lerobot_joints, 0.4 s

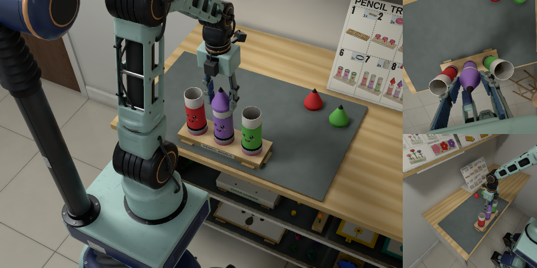R joints 1 8 3 127 -1 46 3, 384 16 187, -1 0 -100, 1 -100 0, 55. Torso joints 340. Base. Camera -486 -511 1189, 55 38 -74, 50 -86 -8
{"j1.pos": 0.6, "j2.pos": 7.6, "j3.pos": 3.3, "j4.pos": 126.7, "j5.pos": -0.6, "j6.pos": 46.1, "j7.pos": 2.8, "grip.pos": 40, "t1.pos": 339.9, "forward.pos": 0.0, "left.pos": 0.0, "turn_left.pos": 0.0}

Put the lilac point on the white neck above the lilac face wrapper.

{"j1.pos": 0.6, "j2.pos": 8.0, "j3.pos": 3.3, "j4.pos": 126.4, "j5.pos": -0.6, "j6.pos": 46.5, "j7.pos": 2.8, "grip.pos": 51, "t1.pos": 339.8, "forward.pos": 0.0, "left.pos": 0.0, "turn_left.pos": 0.0}
